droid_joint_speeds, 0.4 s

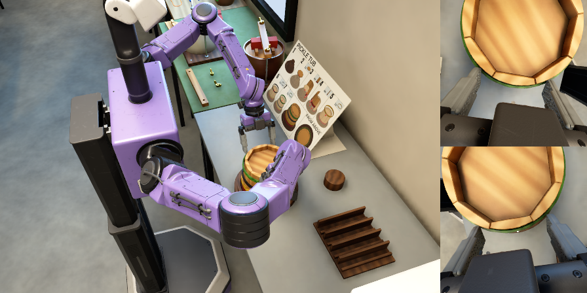R joints 135 56 35 124 -45 -58 -33, 412 -173 150, -1 36 -93, 100 5 1, 93. L joints 109 32 67 118 -63 -59 9, 402 -11 150, 2 -36 -93, -100 -6 0, 93. Torso joints 805. Base. Camera 101 -835 1084, 13 67 -73, 97 -24 -5

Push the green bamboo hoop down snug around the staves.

[-0.02, -0.01, 0.00, -0.01, -0.01, 0.02, -0.01, 0.01, -0.02, 0.00, 0.00, 0.00, -0.02, 0.00, 0.00, 0.02, 0.000, 0.000, 0.000, 0.000]
